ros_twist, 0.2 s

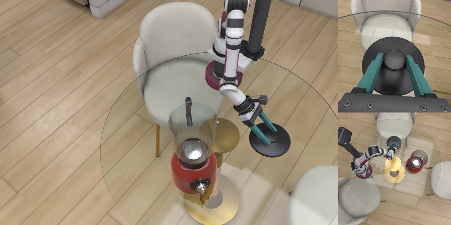R 231 333 101, -7 74 -67, 100 9 0, 51. Camera 864 451 1030, -43 -41 -80, -62 78 -7

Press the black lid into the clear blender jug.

twist: {linear: {x: 0.031, y: -0.028, z: 0.115}, angular: {x: 0.00, y: 0.00, z: -0.22}}
gripper: {position: 0.041}
